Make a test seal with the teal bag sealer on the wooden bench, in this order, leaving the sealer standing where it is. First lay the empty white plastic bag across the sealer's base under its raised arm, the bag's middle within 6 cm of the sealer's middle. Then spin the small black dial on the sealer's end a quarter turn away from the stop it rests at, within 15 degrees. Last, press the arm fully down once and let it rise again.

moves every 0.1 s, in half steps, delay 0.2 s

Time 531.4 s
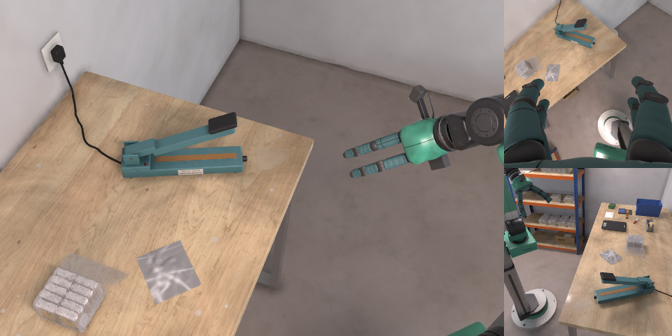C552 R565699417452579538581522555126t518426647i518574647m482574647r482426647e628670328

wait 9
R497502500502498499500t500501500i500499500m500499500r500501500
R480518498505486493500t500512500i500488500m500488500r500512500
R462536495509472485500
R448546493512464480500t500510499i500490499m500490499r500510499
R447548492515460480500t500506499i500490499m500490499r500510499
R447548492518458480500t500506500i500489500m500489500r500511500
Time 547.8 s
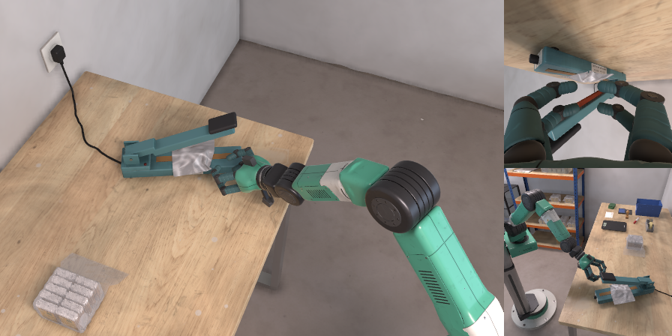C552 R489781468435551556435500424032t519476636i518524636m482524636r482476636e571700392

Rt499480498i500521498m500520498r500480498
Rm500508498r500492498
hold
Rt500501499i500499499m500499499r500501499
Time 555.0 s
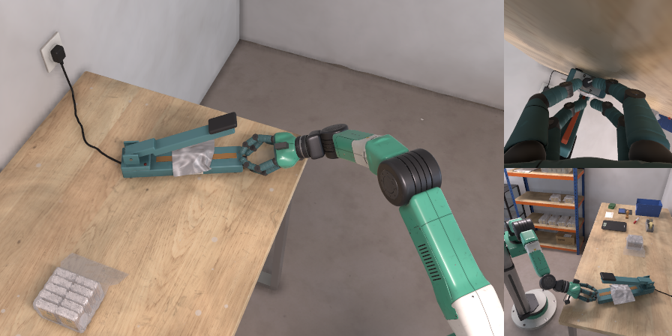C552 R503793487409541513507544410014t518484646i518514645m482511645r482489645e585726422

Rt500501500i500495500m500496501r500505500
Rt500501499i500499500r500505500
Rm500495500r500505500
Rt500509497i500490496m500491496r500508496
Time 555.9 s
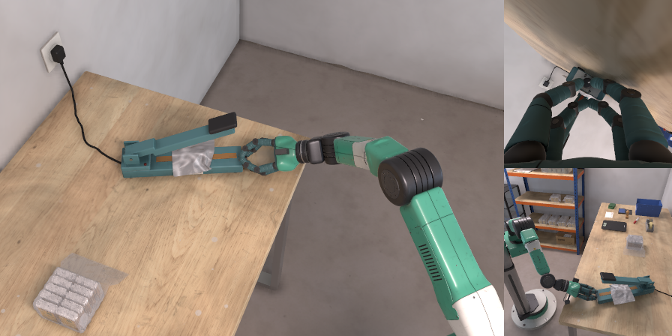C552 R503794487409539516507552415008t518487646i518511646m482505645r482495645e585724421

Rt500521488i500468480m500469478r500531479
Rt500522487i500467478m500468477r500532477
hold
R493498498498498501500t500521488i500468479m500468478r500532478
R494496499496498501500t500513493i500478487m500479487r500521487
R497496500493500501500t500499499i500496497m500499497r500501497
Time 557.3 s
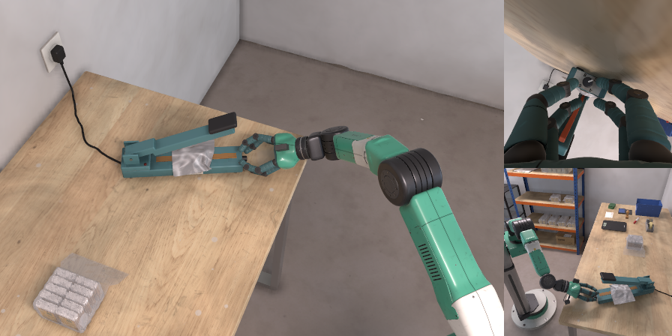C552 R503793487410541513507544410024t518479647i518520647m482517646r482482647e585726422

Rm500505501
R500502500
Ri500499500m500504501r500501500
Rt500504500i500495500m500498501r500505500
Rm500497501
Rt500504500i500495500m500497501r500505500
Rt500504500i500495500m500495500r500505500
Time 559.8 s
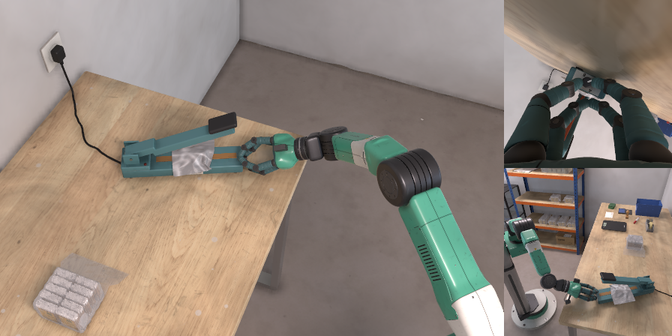C552 R502793487410541512507544410010t519486646i518512646m482506646r482495646e585726422

R499498511449500495500t500512495i500480491m500482491r500518490
R498500510449500495500t500514494i500478489m500480489r500521488
R498500510451500497500i500477488m500479488
R498502510456500497500t500515494i500476488m500478488r500522488
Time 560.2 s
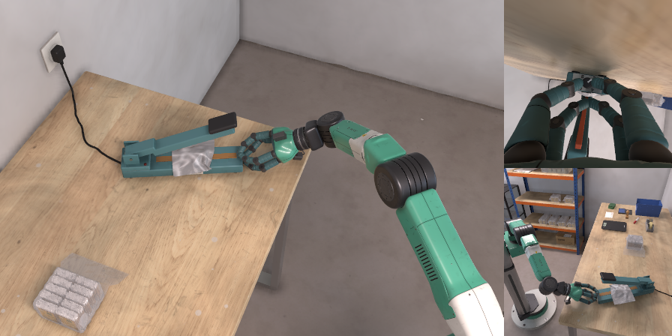C552 R502793489411545498508513401010t518486646i518512646m482506646r482496646e585733426

R499502508462500498500t501516493i500474486m500476486r500524486
R498500507467502498500t501518491i500470483m500473483r500527483
R500502503477502498500t501520490i500467480m500470480r500530480
Rt501523488i500464477m500467477r500533477
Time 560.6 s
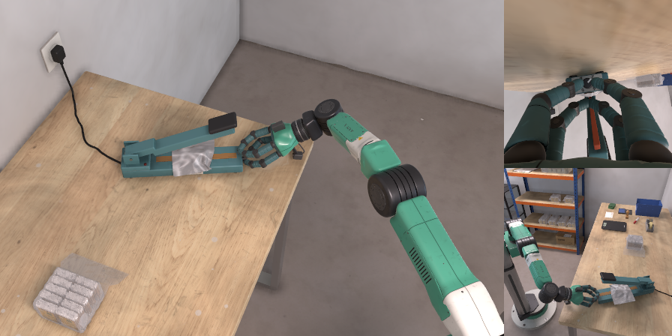C552 R502793490412545485509485402009t518487645i518512646m482506646r482496646e585749430

Ri500463476m500466477r500534476
hold
hold
R500500500t501513494i500478489m500480489r500520489
Rt500501499i500498499m500498499r500502499
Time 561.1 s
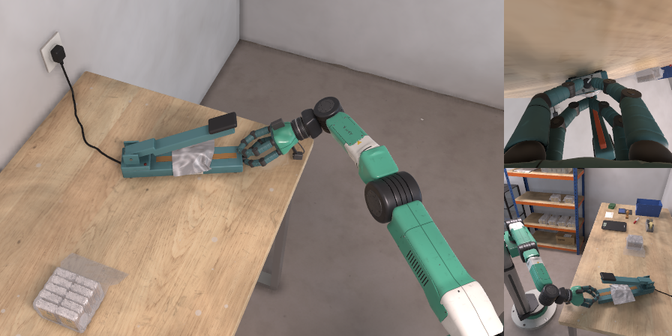C552 R502793490412545483508478403008t518487645i518512646m482506645r482496645e585757431

Rt500498500i500502500m500502500r500498500
Rt500496500i500504500m500503500r500496500
Rt500495500i500505500m500509500r500491500
Rt501494501i500505500m500509501r500489501
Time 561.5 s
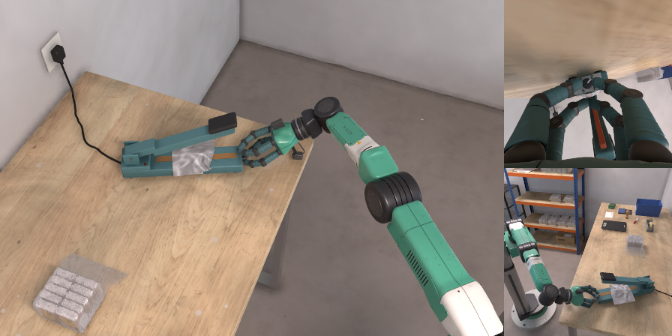C552 R502793490412545483508478403013t517485646i518514647m482508646r482494646e585757431

Rt501498501i500503500m500508501
Rt501501501i500501500
R497498500506500501500r500497500
R497498497518500503500
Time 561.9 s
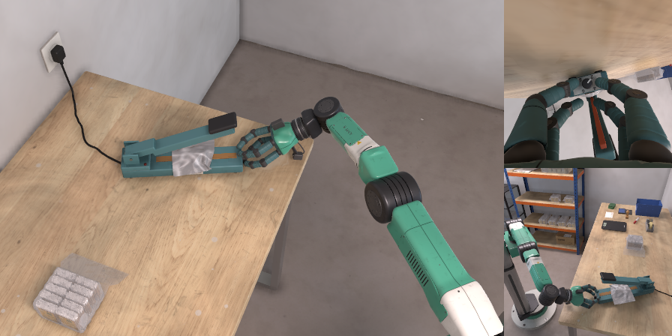C552 R502793490412545483508478403023t518480646i518519647m482517647r482484647e585757431

R496496493529500504500m500501500
R498498488539500504500
R498500488547500503500
R498502488551500502500
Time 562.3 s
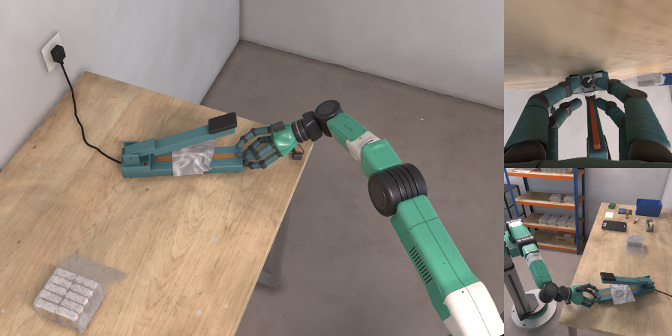C552 R502793490411545489508491401020t519482647i518518646m482518647r482482647e585748430

R498502488552500504500
R500502490552500504500
R500504490549500503500t499500500i500501501
R499504493533500502500
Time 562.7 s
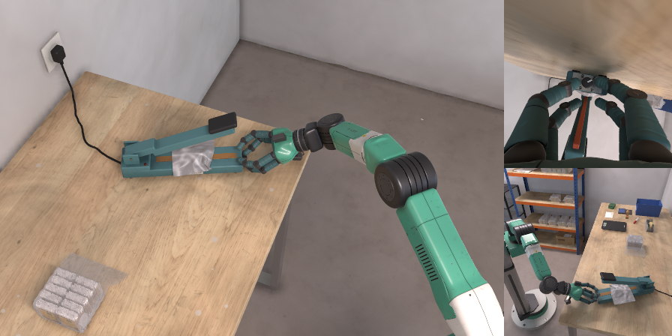C552 R502793488410544504508525403020t519482647i518518646m482518647r482481647e585732425

Rt500505500i500496501m500495500r500505500
Ri500495500
Rt500505500i500495500m500496500r500505500
Rt500500499i500494500m500495500r500505500
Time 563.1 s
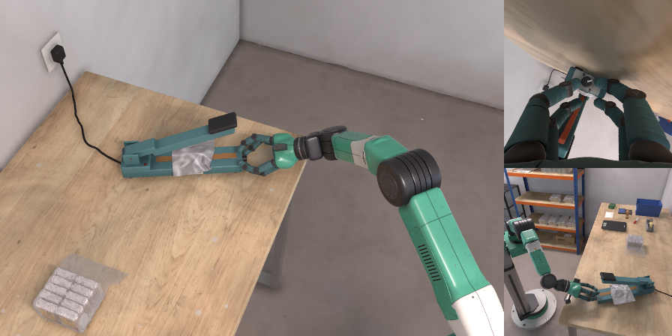C552 R502793487410541512507542410016t518484647i518516647m482516647r482483647e585726422

Ri500499500m500495500r500505500
Rm500495500r500505500
Rm500495500r500505500
Rm500495500r500505500
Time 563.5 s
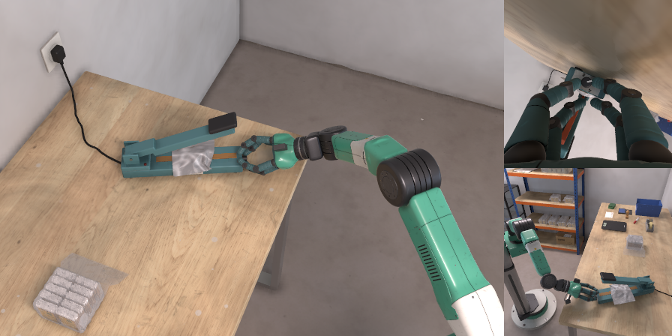C552 R502793487410541512507542410013t518483647i518513647m482510647r482489647e585726422

Rt500505498i500492497m500494497r500507497
Rt500515494i500478490m500481489r500520489
Rt500524488i500466480m500469478r500531478
Rm500470480
Rt500516493i500476488m500479488r500521488
Rt500510496i500484493m500486493r500514493
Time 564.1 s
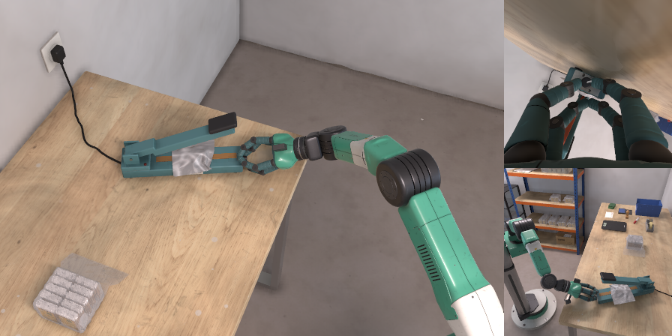C552 R502794487410541512507542410010t518485646i518511646m482505645r482495645e585726422

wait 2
R498498504486500499500
R498498507470500498500
R498498510462500498500t500512495i500481491m500484492r500516491
R498498510461500496500t501515494i500477489m500480489r500520489
R498498510461500496500t501517492i500474486m500477486r500523486
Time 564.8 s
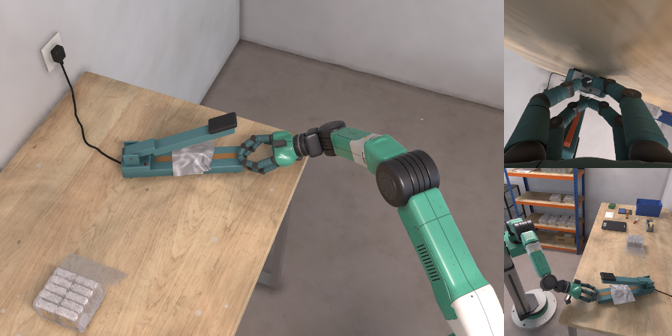C552 R502793488410543507508531405010t518485646i518512646m482505645r482495645e585728423

R496498508461500496500t501519491i500470483m500474484r500526484
R496500508460500499500t501521490i500467480m500471481r500529481
R496500508460500499500t501523488i500464477m500468478r500532478
R496500508462500498500
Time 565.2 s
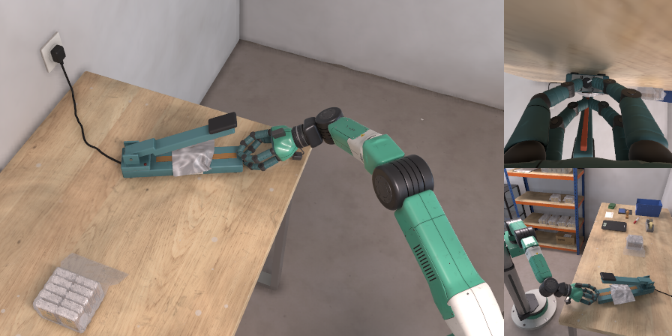C552 R502793489411546495508505400009t518486645i518512646m482505645r482495645e585736427

R496500508465500498500
R498502504475500498500
R498502501487500500500
hold
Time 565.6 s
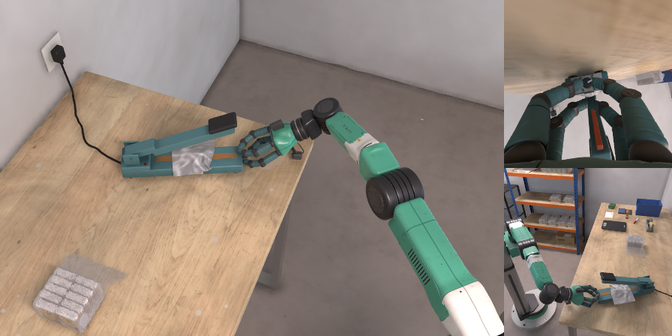C552 R502793490412545484508481402009t518487645i518512646m482504645r482495645e585752431

hold
Rt500522489i500465478m500470480r500531479
Rt500511496i500482492m500484492r500516492
Rt500499500i500500501m500500501r500500501
Rt501498500i500502500m500502500r500498500
Rt501496500i500504500m500504500r500496500
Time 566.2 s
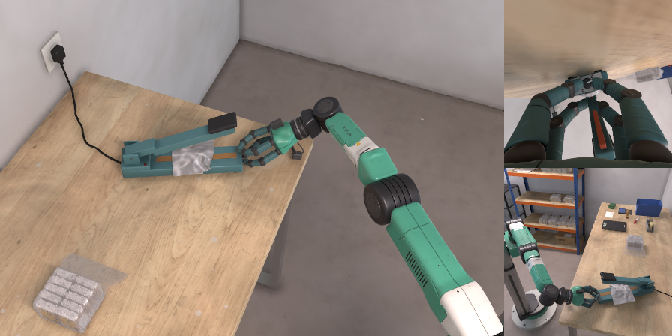C552 R502793490412544482508478403009t518487645i518512646m482505645r482495645e585759432

R497500500m500503499r500497499
Ri500503500
Rt500501500i500503501
Rt500503500i500503501
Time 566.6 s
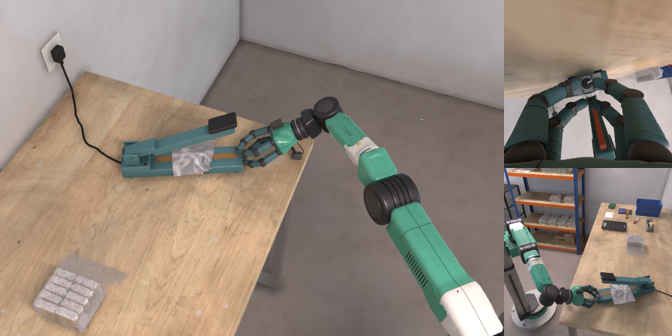C552 R502793490412544482508478403016t518482646i518514646m482508645r482491646e585759432

R497498500508500501500i500504501
R497498497520500502500
R496498493531500503500
R497498490542500504500
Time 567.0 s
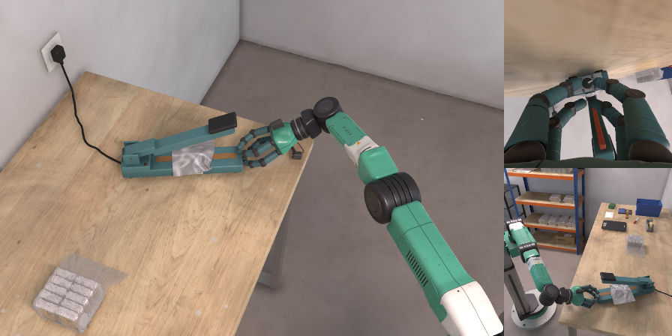C552 R502793490412545484508481402015t518485646i518516646m482509645r482490645e585758431

R497500487549500503500i500504501
R497500487552502504500
R497502487552502504500t499500499
R498504488552500504500
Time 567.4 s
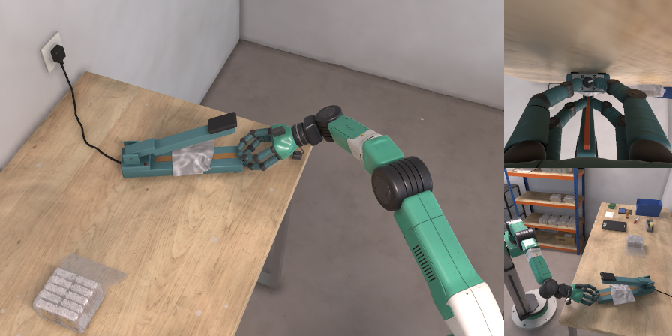C552 R502793489411545496509509401015t519485646i518516646m482509645r482490645e585739428

R498506488547500503500
R498506491530500502500
Rt501501501i500498501m500498501r500502501
R497502500t501497502i500497501
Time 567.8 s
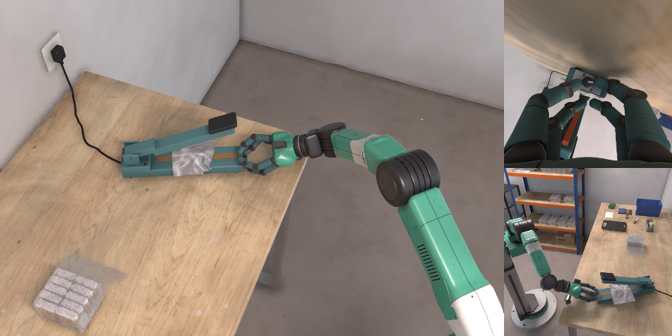C552 R502793487410541511507540409016t518484645i518517646m482509645r482490645e585727423

Ri500497501m500498501r500503501
Ri500496500m500497500r500504500
Rt500498500i500495500m500496500r500504500
hold
Rt500502499i500498499m500498499r500503498
Rt500514495i500484492m500483491r500518490
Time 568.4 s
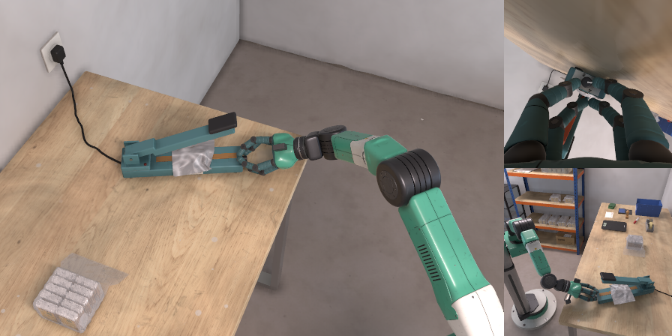C552 R502793487410542512508542410015t519482646i518513646m482507647r482493647e585726422

Rt500523490i500471484m500471481r500530481
Rt500525487i500465478m500465475r500535475
R498500501497500500500m500466476r500534476
R500500503489500499500t500523488
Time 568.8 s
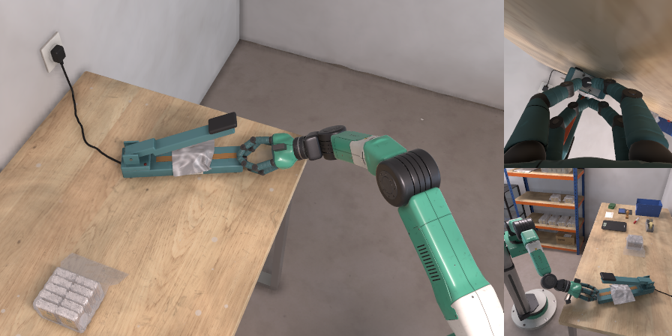C552 R502793487410541512508542410009t519486645i518511645m482505646r482495646e585726422

R498498504480500498500i500466479
R499498506476500499500t500519491i500470483m500471481r500529481
R499498506476500499500t500518492i500473485m500473483r500527483
R499500506475500498500t500519491i500471484m500472482r500529482
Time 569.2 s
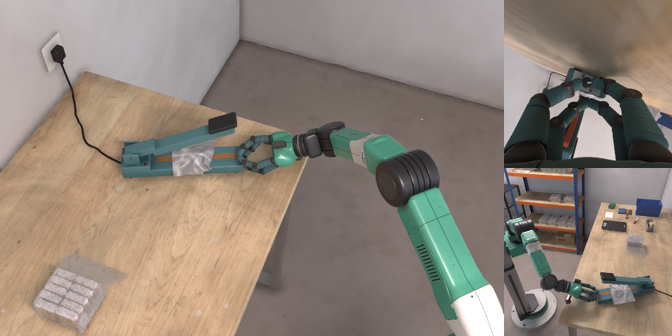C552 R502793488410543508508534406009t518486645i518511645m482505645r482495645e585727423

R498500507473500499500t500517492i500472485m500473483r500527483
R498500507473500499500t501520490i500469482m500470480r500531480
R498500504475500498500t501522489i500465479m500467477r500534477
R498500504475500498500i500465478r500534476
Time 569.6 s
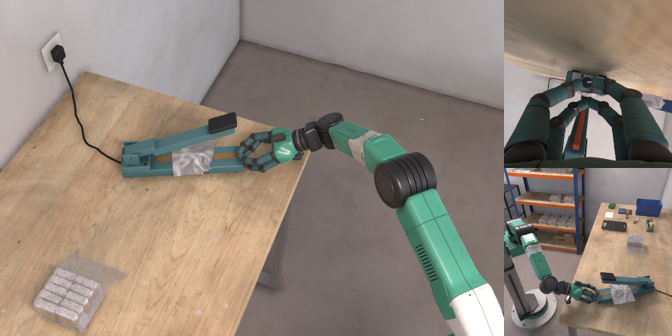C552 R502793488411545501508518402009t517486645i518512646m482505645r482495645e585732425

R498502504476500499500
R498502507476500499500t501523488
R498502507475500498500
R498502507473500499500
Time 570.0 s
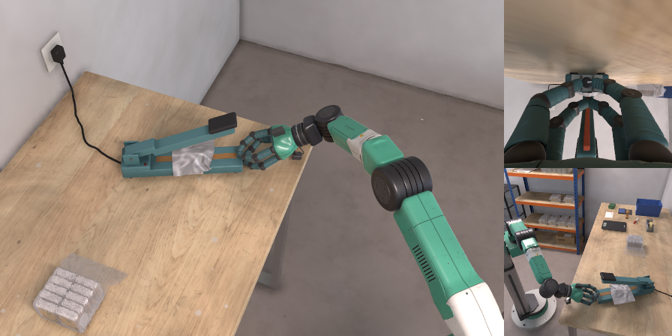C552 R501793489411546493508501400009t518486645i518511645m482505645r482496645e585738427

R498502507474500500500
R497502505476500499500
R497502505479500499500
R498502501486502499500
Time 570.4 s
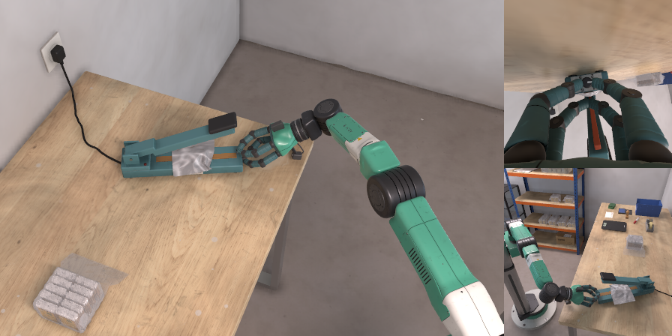C552 R501793490412545485509484402009t518487645i518511646m482505645r482496645e585750430

hold
R499502498498500501500
hold
Rt501522489i499465478
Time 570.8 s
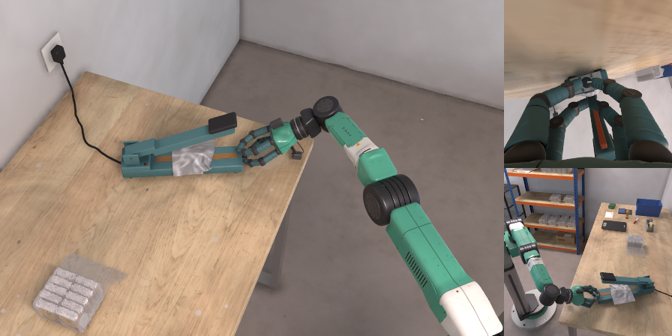C552 R501793490412545482508476403009t518486645i518511645m482505645r482496645e585760432

Ri499465478
Rt501515493i499476487m500477486r500524486
Rt500504499i500494498m500494498r500506498
Rt500499500i500501500m500501500r500499500
Rt500497500i500503500m500503500r500497500
R497502500t500496500i500503500m500503500r500497500
hold
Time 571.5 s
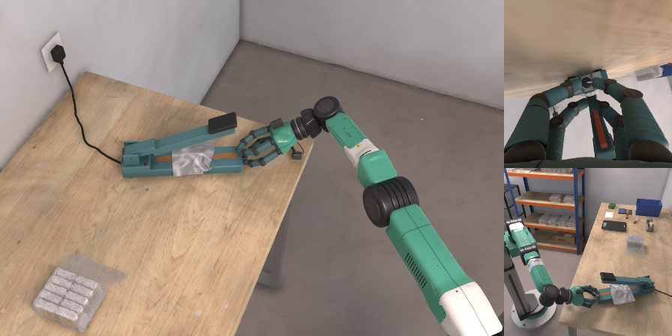C552 R502793490412544482508476403012t517484645i518513646m482507646r482494646e585762432

Rt500498500i500503500r500498500
hold
R498498501503500500500m500501499
R497498500511500501500
R499498496517500502500
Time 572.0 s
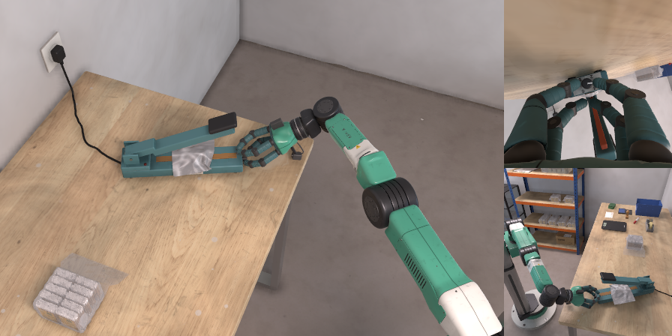C552 R501793490412544482508476403017t517482645i518515645m482509646r482491646e585763432

R499496493523500502500i500501501
R499500493533500502500
R500500490547500503500
R500500487555500504500
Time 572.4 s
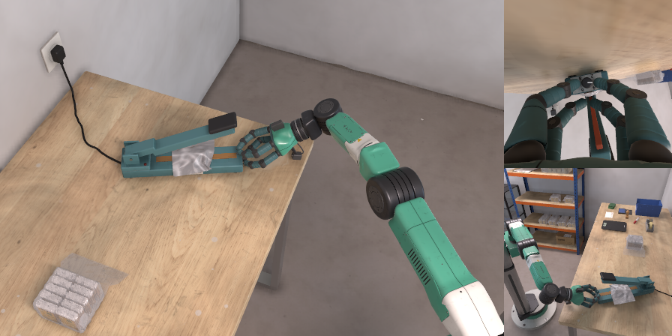C552 R501793490412544486508485401019t518481645i518516645m482510645r482491646e585750430

R500502487558500504500
R498504488558500504500
R498504488555500504500
R500504490541502503500t500501500
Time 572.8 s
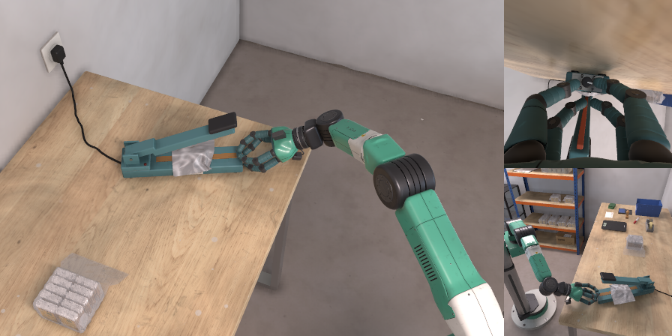C552 R502793488410544501508519402019t518481645i518516646m482510645r482491646e585733425

R499504496t501499502i500501502m500501502r500501501
R500502500506500501500t501502501i500497501m500498501r500504500
Rm500497501r500504500
Rt500504500i500495500m500495500r500505500
